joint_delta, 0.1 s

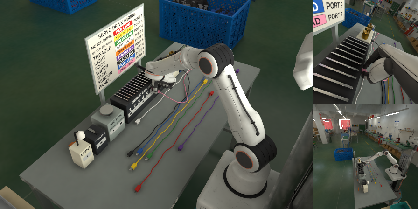R joints 19 35 94 -67 48 107, 681 -324 75, 24 -2 -97, -6 -100 0, 1, tips 18 50 176, 23 81 179, 9 64 89, -14 61 79, -31 60 72. Torso joints 516. Base. Camera 8 720 1095, 40 -62 -67, -84 -54 -1

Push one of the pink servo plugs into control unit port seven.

R500506491504495490499t513527490i506471488m500500500r499500500l501500500 B500500500
